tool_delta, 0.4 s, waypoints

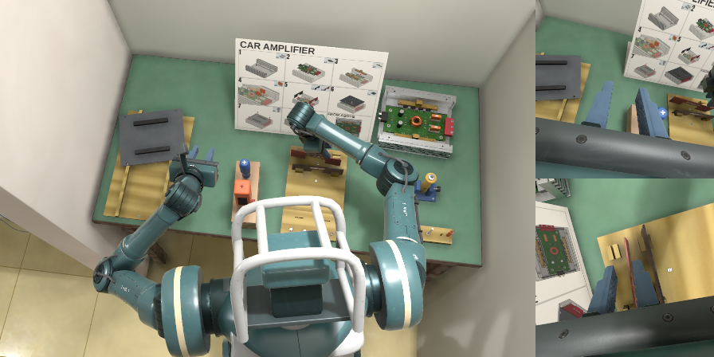R 153 1452 639, 40 91 -8, -18 -1 -98, 22. L -184 1246 546, 12 58 80, 99 -1 -15, 30. Base. Camera 1539, -1 93 35, 100 2 0

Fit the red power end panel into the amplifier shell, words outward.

R487506496497500506500 L500501500 B499500500
